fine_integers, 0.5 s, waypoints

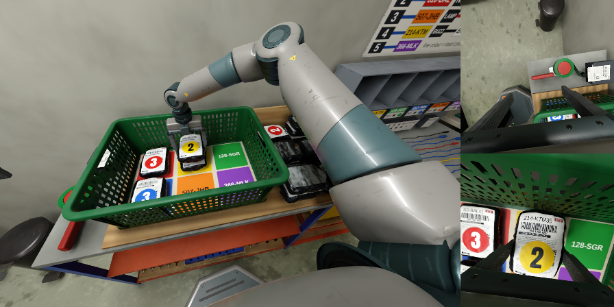R 663 -13 97, -1 0 -100, -12 -99 1, 114. L 443 437 294, 0 0 -100, 99 -12 0, 128. Base. Head -18 46. Camera 133 -23 595, 66 -22 -72, -31 -95 0
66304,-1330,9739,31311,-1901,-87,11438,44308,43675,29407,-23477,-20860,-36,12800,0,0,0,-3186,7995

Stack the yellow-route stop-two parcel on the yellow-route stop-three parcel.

66223,-1341,8298,31356,-1849,36,10421,44243,43660,29438,-23388,-20927,6,12800,3,-12,2,-3162,8000
